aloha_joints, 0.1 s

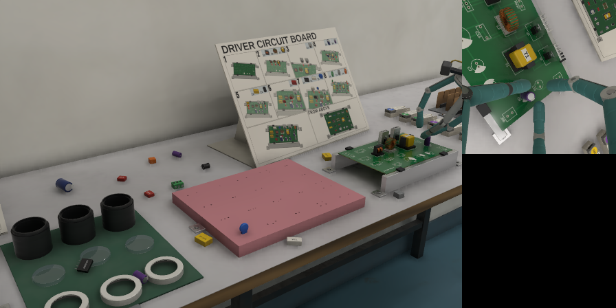R joints 90 136 -109 101 -82 38 -139, 218 -722 74, 51 -21 -84, 5 -96 27, 24, tips 0 -19 200, 15 9 200, -16 10 200. Torso joints 347. Base. Camera 81 426 457, 46 -80 -38, -87 -50 0
[1.576, 2.380, -1.895, 1.770, -1.429, 0.659, -2.418, 0.14, 0.000, -0.019, 0.200, 0.015, 0.009, 0.200, -0.016, 0.010, 0.200, 0.347, 0.000, 0.000, 0.000]

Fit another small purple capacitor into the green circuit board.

[1.523, 2.390, -1.807, 1.819, -1.433, 0.709, -2.305, 0.15, 0.000, -0.020, 0.200, 0.016, 0.010, 0.200, -0.016, 0.010, 0.200, 0.346, 0.000, 0.000, 0.000]
